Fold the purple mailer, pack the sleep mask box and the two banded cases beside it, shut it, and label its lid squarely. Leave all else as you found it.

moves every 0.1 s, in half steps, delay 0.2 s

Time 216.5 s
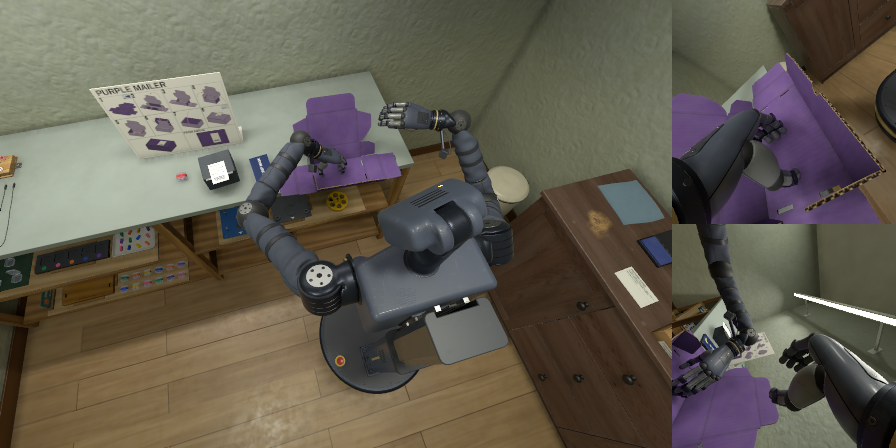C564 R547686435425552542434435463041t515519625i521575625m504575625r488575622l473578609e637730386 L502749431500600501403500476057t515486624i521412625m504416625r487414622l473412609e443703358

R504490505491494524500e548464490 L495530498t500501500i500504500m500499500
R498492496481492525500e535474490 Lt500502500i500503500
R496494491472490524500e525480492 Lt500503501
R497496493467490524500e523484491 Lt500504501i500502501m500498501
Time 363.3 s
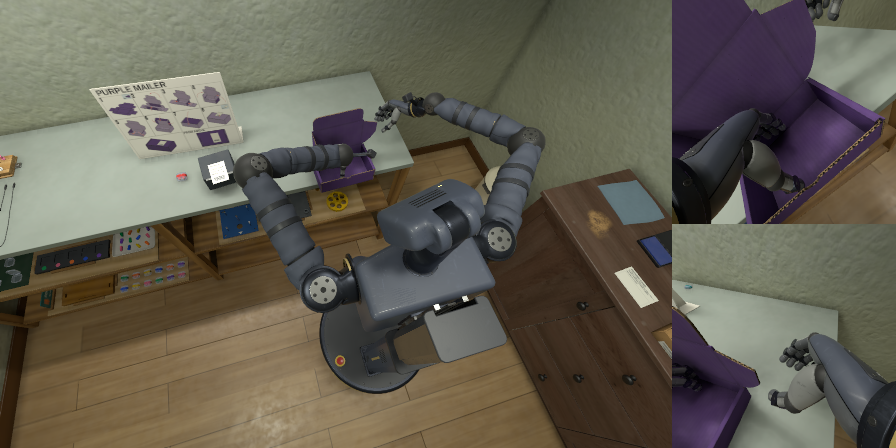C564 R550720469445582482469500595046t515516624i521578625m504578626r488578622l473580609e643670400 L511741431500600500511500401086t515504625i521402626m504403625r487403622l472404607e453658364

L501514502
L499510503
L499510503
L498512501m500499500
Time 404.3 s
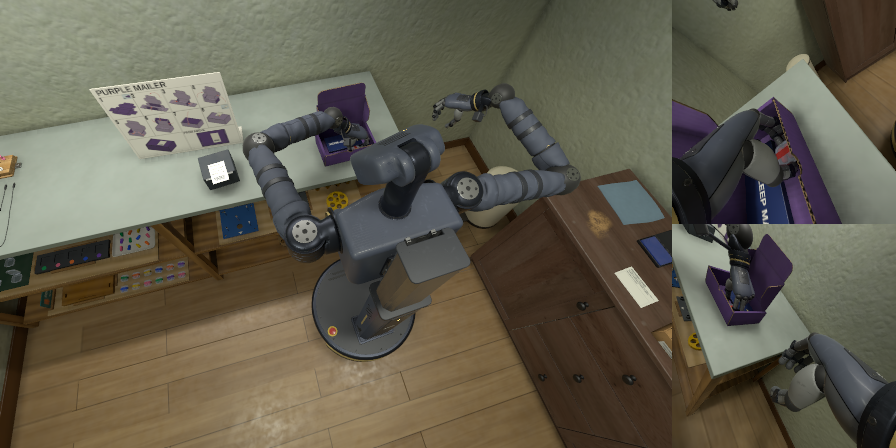C564 R605710463486599510421483559037t515521624i521573626m504573625r487573621l472575609e673686381 L528748460500600500406500466032t515478624i524430625m506430625r490457556l478459551e447681403

Lt500503500i500497500m500497500
Lt500504500i500496500m500496500
Lt500504500i500494500m500493500r500502504l500501502
Lr500501504l501502505
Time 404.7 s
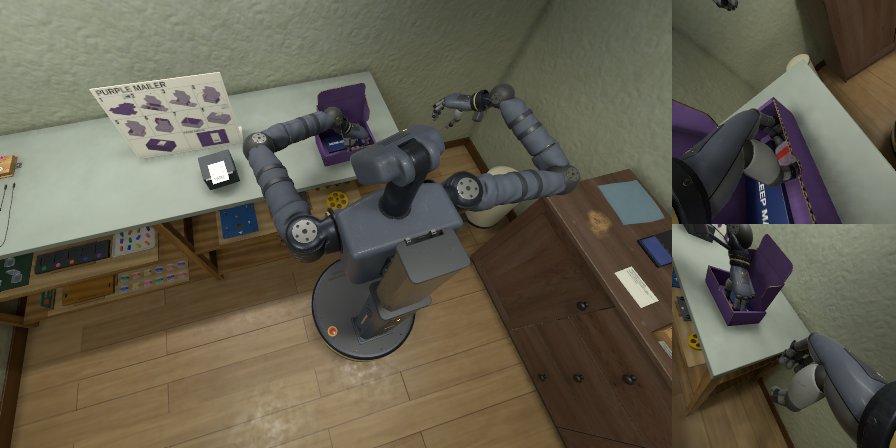C564 R605710463486599510421483559037t515521624i521573626m504573625r487573621l472575609e673686381 L528748460500600500406500466037t515481625i524428626m506428626r490457556l478459551e447681403

Lr500502507l500501504
hold
Lr500500503l500500502
Lr500500502
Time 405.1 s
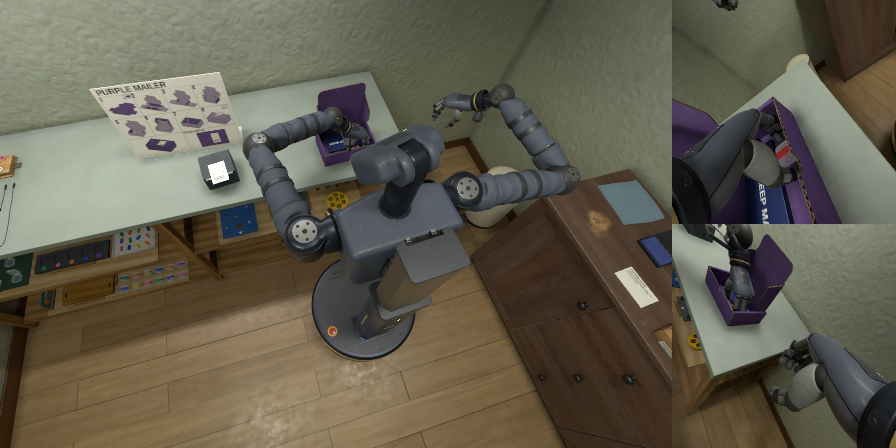C564 R605710463486599510421483559037t515521624i521573626m504573625r487573621l472575609e673686381 L528748460500600500406500466047t515484625i524422626m506422626r490459561l479460555e447681403

Lr500500502
L500490500l500500502
L500474500r500500501
L499452498r500500501
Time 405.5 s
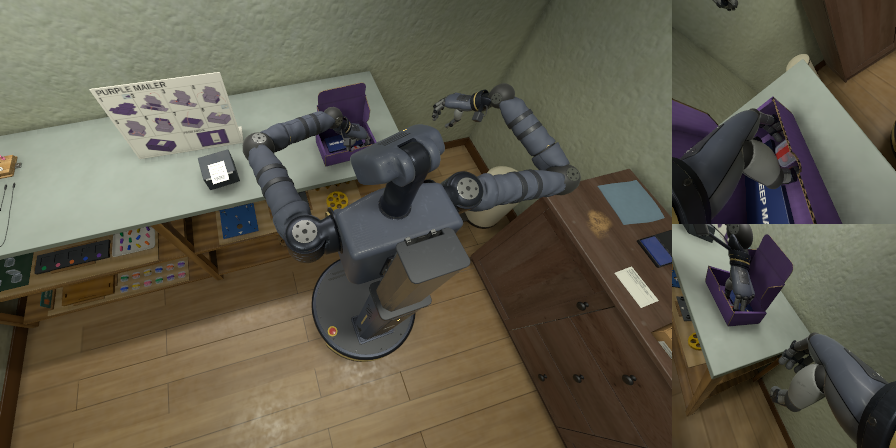C564 R605710463486599510421483559037t515521624i521573626m504573625r487573621l472575609e673686381 L528748460500600500406500466048t515485625i524422626m506421626r490460565l478460557e447681403

L498432496e496460495
L498416492l501501501e490448489
L495418485e487454486
L497448488e491474491
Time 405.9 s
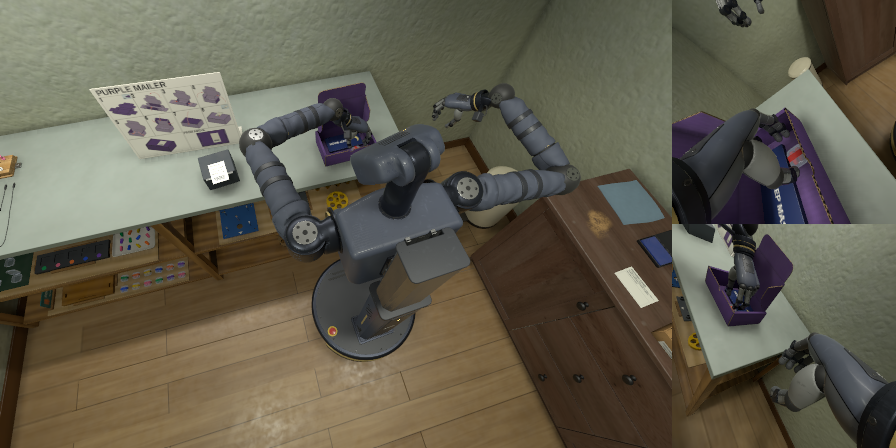C564 R605710463486599510421483559037t515521624i521573626m504573625r487573621l472575609e673686381 L528736460500600500406500466048t515485625i524422626m506421626r490460566l478460559e446676403

Le499492498
L500500500
hold
L497494495t500503500i500496500m500497500
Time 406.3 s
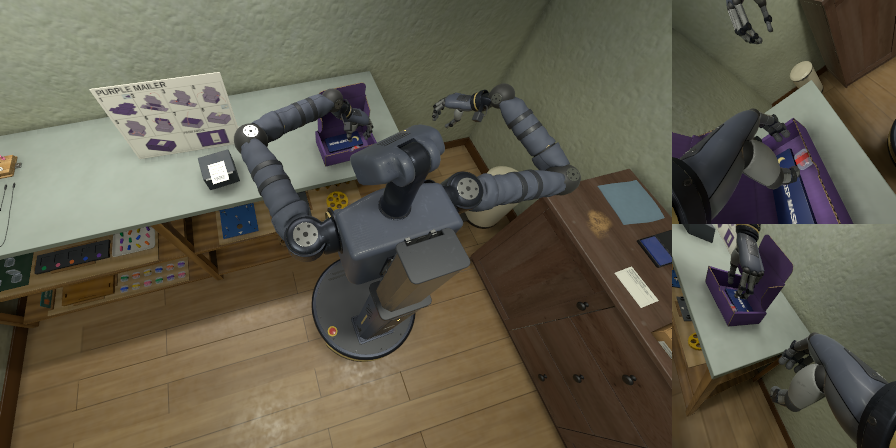C564 R605710463486599510421483559037t515521624i521573626m504573625r487573621l472575609e673686381 L528727458500600500406500466048t515485625i524422626m506421626r490460566l479461560e444669401

L483470468
L470444441
L462432429e447452450
L465436430e451456448
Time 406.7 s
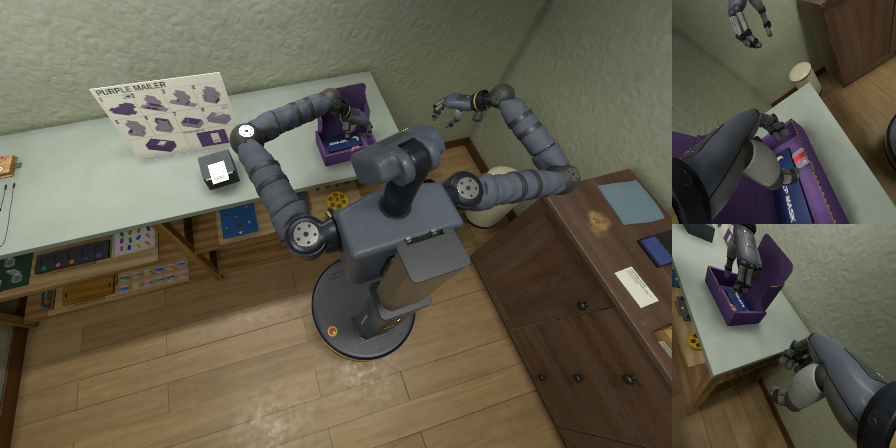C564 R605710463486599510421483559037t515521624i521573626m504573625r487573621l472575609e673686381 L525723453500600500406500466053t515487625i524419626m506419626r490460566l479461560e442668399

L479462457e472476469
L493488486
hold
hold
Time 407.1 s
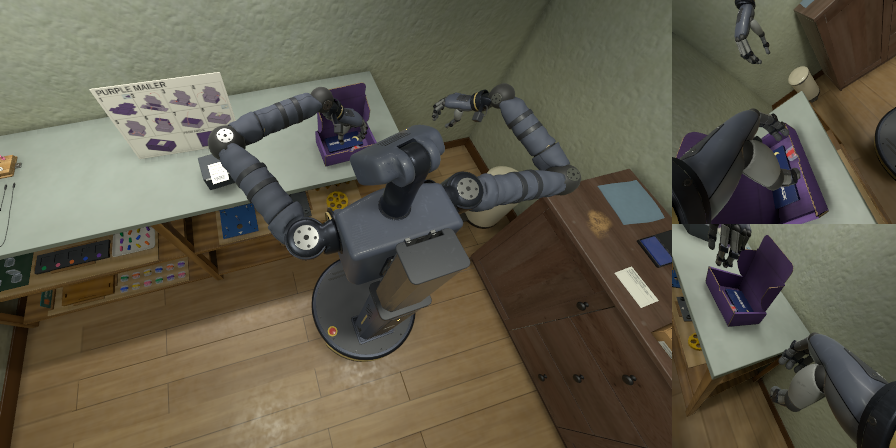C564 R605710462486599510421483559037t515521624i521573626m504573625r487573621l472575609e673686381 L520712442500600501406500465054t515487625i524418626m506418626r490460566l479461560e432659389

hold
B500500497
B499500491
B499500484
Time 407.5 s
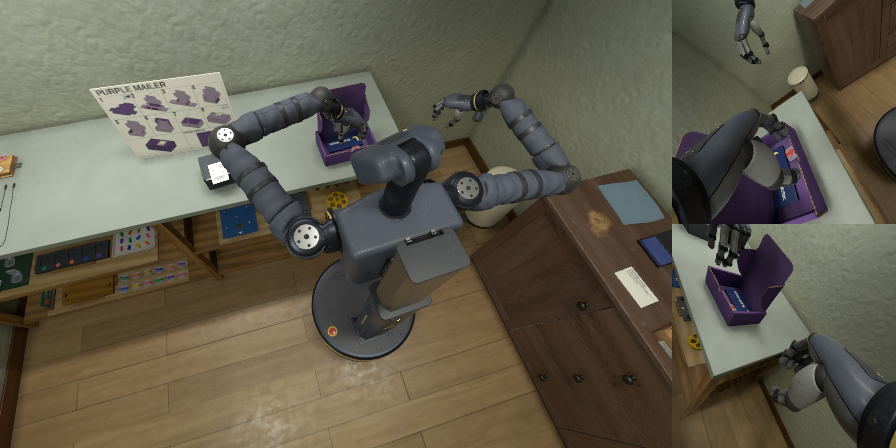C564 R605710463486599510421483559037t515521624i521573626m504573625r487573621l472575609e673686381 L520712442500600500406500466054t515487625i524418626m506418626r490460566l479461560e432659389

B499500478
R502500499 B498500473
L503500501 B497500467
L502500499500502500500 B497500461
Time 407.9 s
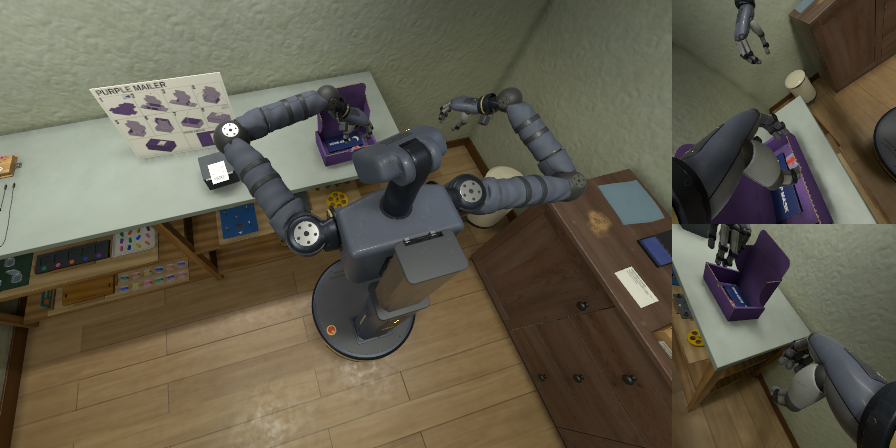C564 R612710459487599510424483563037t515521624i521573626m504573625r487573621l472575609e675686375 L525712443500600500404500471054t515487625i524418626m506418626r490460566l479461560e435659393

B496500455
R502500499 B496500451
L500498500 B496500446
B495500441
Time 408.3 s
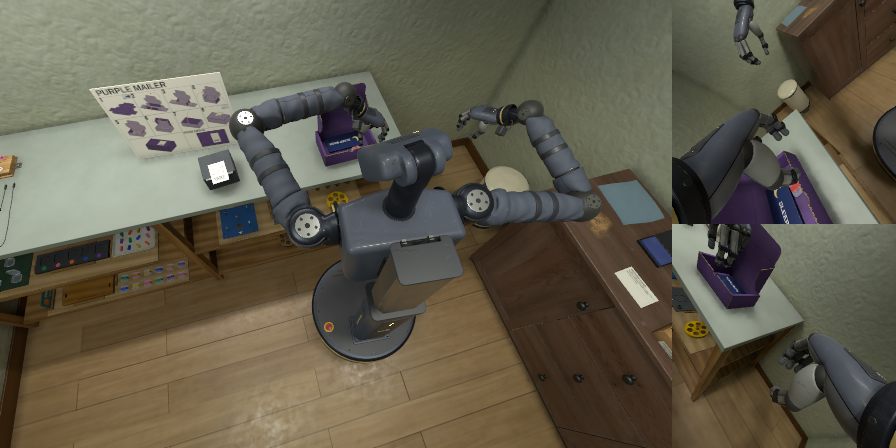C564 R627710448488599512433483572037t515521624i521573626m504573625r487573621l472575609e680686359 L540712443500600500401500484054t515487625i524418626m506418626r490460566l479461560e443660405

B494500436
R501500497 B495500433
B495500429
L502500499 B494500426
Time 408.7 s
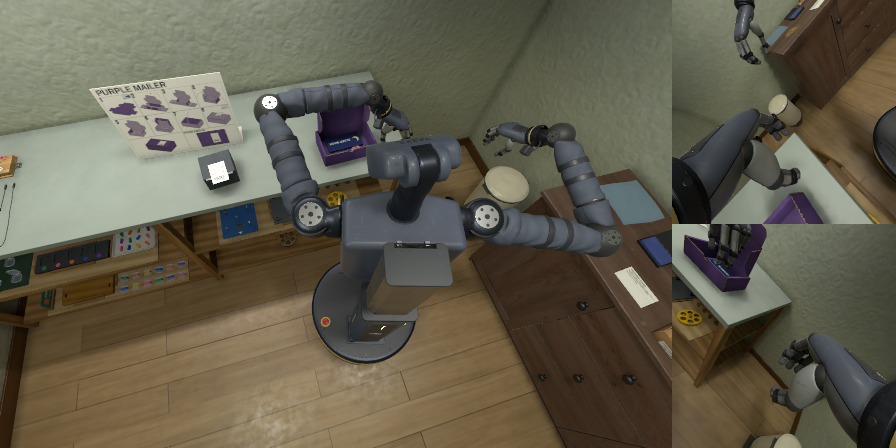C564 R651710426491599514449483585037t515521624i521573626m504573625r487573621l472575609e683686324 L564712439500600500400500504054t515487625i524418626m506418626r490460566l479461560e463660423

B493500423
B493500420
R501498497 B493500417
B493500416
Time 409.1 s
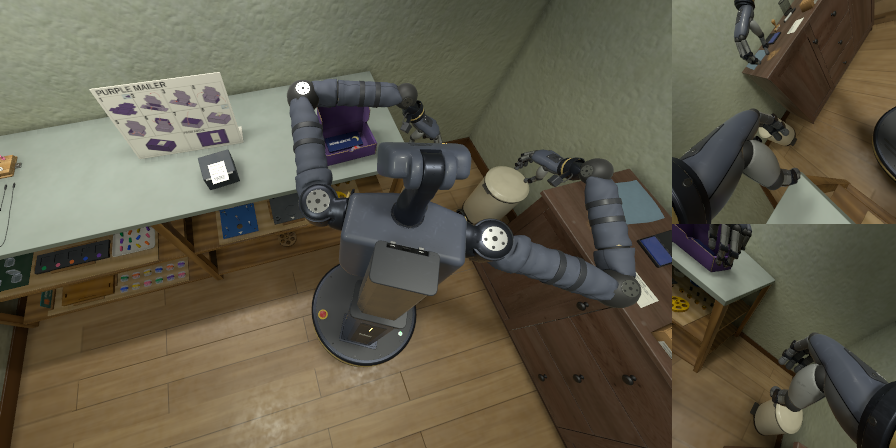C564 R668710400494599516467483593037t515521624i521573626m504573625r487573621l472575609e680686299 L586712430500600500403500524054t515487625i524418626m506418626r490460566l479461560e481660434

B493501415
B493501414
B493501414
B493501415
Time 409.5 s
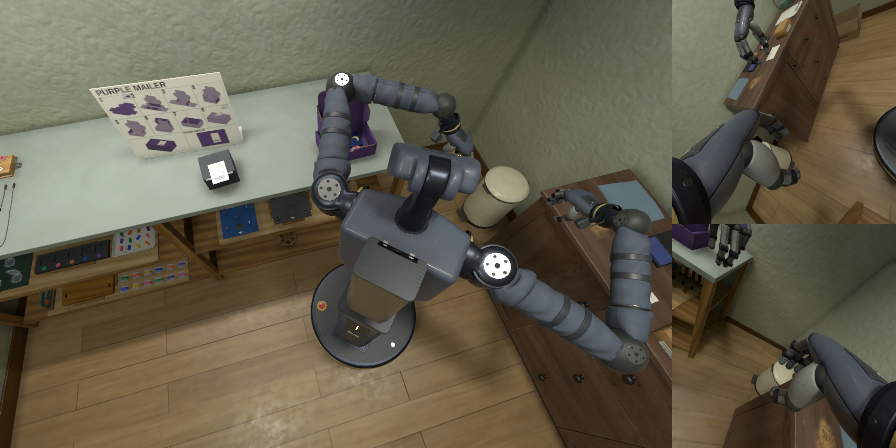C564 R682710364498599517492483598037t515521624i521573626m504573625r487573621l472575609e668686263 L610712414500600500412500548054t515487625i524418626m506418626r490460566l479461560e509660443

B493501415
B493501416
B494501418
B494501421
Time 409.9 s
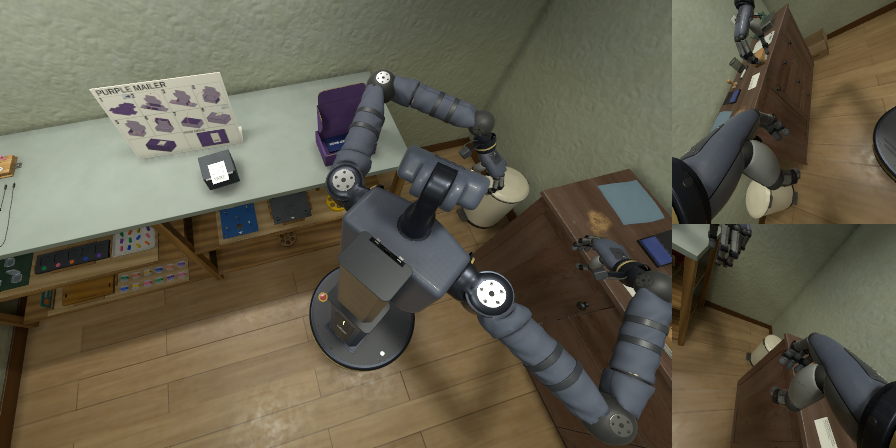C564 R686710324502599517517483597037t515521624i521573626m504573625r487573621l472575609e647686230 L629712391500600500428500569054t515487625i524418626m506418626r490460566l479461560e539660446

B494501423
B494501426
B494501430
B494500434
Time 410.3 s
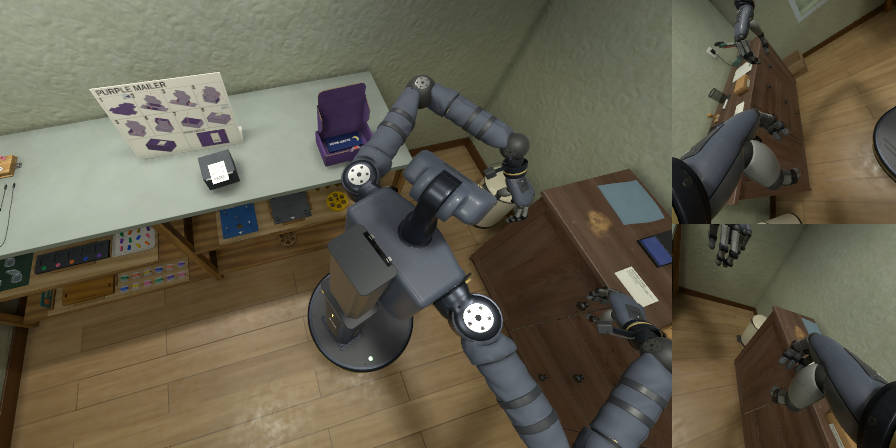C564 R681710288506599516540483590037t515521624i521573626m504573625r487573621l472575609e620686206 L642712367500600500446500584054t515487625i524418626m506418626r490460566l479461560e568660441

R499500503 B495500437
B496500441
L501500502 B496500446
B496500452
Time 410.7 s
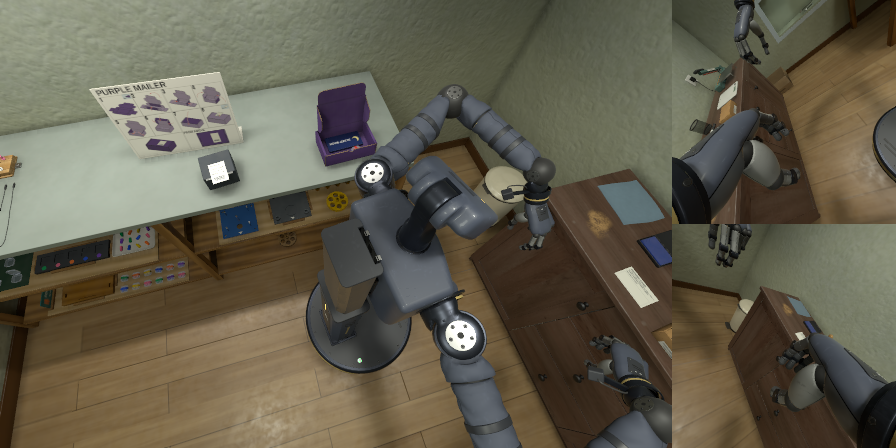C564 R670710259509599514557483580037t515521624i521573626m504573625r487573621l472575609e593686191 L647712344500600500464500593054t515487625i524418626m506418626r490460566l479461560e590660431

B496500457
R499498503 L499500503 B497500462
L499500503 B497500468
B498500474
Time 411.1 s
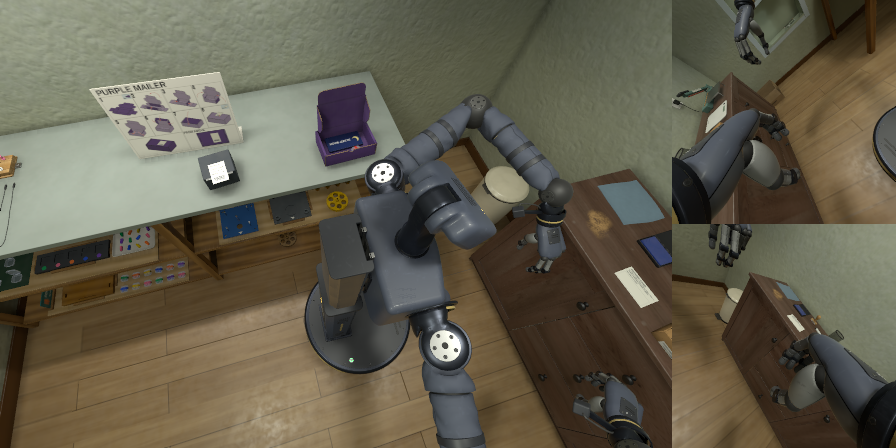C564 R659710241511599513568483571037t515521624i521573626m504573625r487573621l472575609e572686183 L648712328500600500478500597054t515487625i524418626m506418626r490460566l479461560e605660422

R501500502 B499500479
B499500485
R503500501 L501500502 B499500492
hold
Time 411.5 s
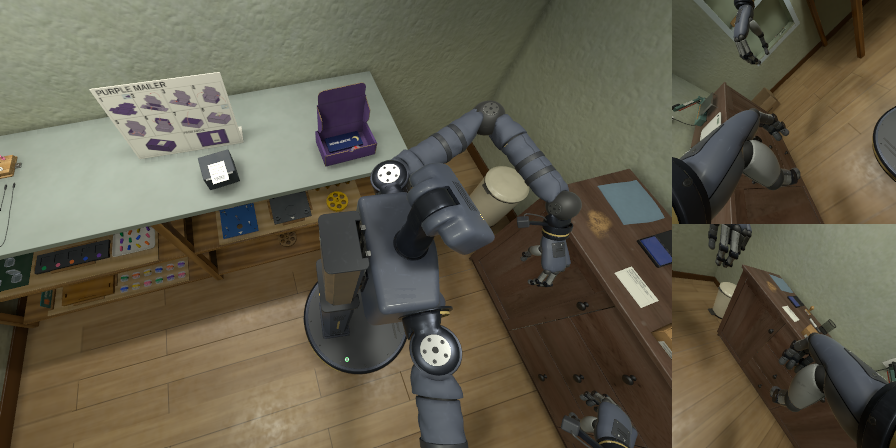C564 R652710232512599512573483566037t515521624i521573626m504573625r487573621l472575609e560686180 L648712319500600500485500599054t515487625i524418626m506418626r490460566l479461560e613660416

hold
hold
hold
hold
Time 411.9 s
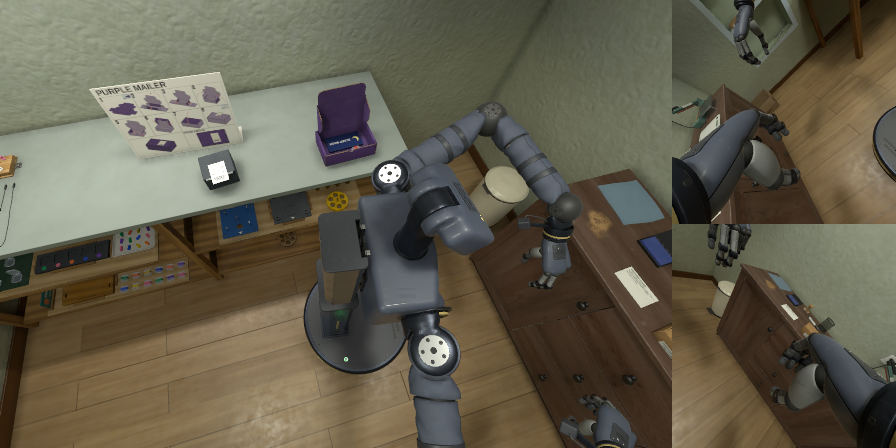C564 R651710231512599512574483565037t515521624i521573626m504573625r487573621l472575609e558686180 L648712318500600500486500599054t515487625i524418626m506418626r490460566l479461560e614660414

B499500500
B495500500
B489500499
B483500499
B476500499
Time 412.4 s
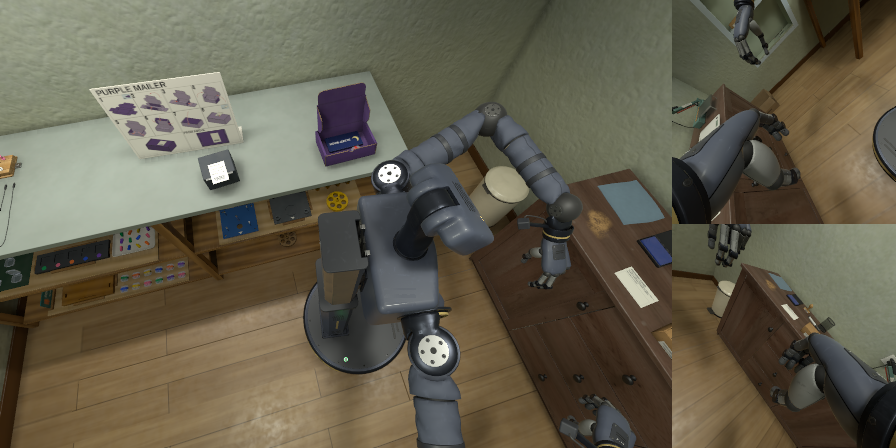C564 R651710231512599512574483565037t515521624i521573626m504573625r487573621l472575609e557686180 L648712318500600500486500599054t515487625i524418626m506418626r490460566l479461560e613660414

B470500498
B464500498
B459500498
B453500498
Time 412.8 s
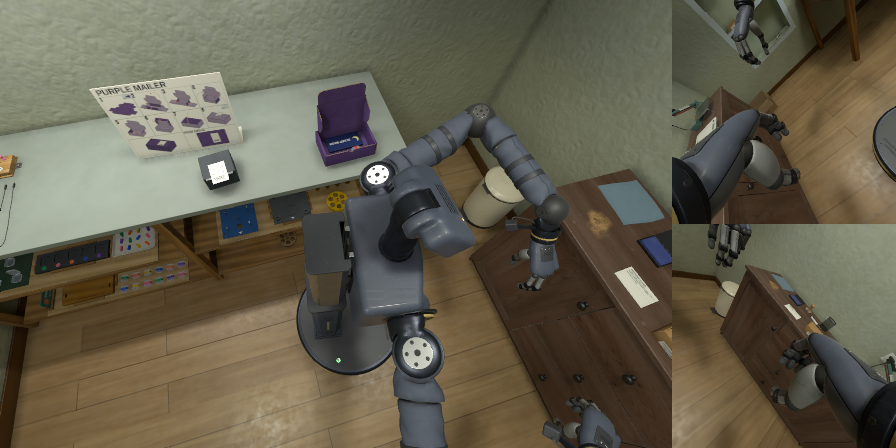C564 R641710229512599511574483565037t515521624i521573626m504573625r487573621l472575609e547686179 L638712317500600500486500599054t515487625i524418626m506418626r490460566l479461560e604660413

B448500497
B444500497
B440500496
B437500496
